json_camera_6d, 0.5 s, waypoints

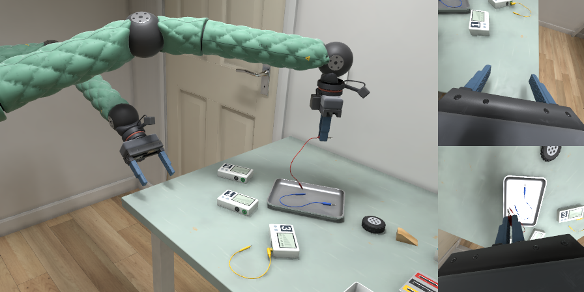R 286 -29 1074, -3 91 41, -4 41 -91, 7. L -174 84 1103, 53 80 -29, -73 26 -63, 82. Camera 592, 3 -91 -41
{"right": {"position": [0.286, -0.029, 1.074], "rotation": [0.999, 0.046, -0.019, -0.036, 0.406, -0.913], "gripper": 0.007}, "left": {"position": [-0.174, 0.084, 1.103], "rotation": [0.432, -0.541, -0.722, -0.733, 0.256, -0.631], "gripper": 0.082}}

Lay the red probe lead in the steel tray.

{"right": {"position": [0.287, 0.095, 1.094], "rotation": [0.999, 0.045, -0.021, -0.038, 0.408, -0.912], "gripper": 0.000}, "left": {"position": [-0.174, 0.083, 1.103], "rotation": [0.432, -0.541, -0.722, -0.732, 0.256, -0.631], "gripper": 0.082}}
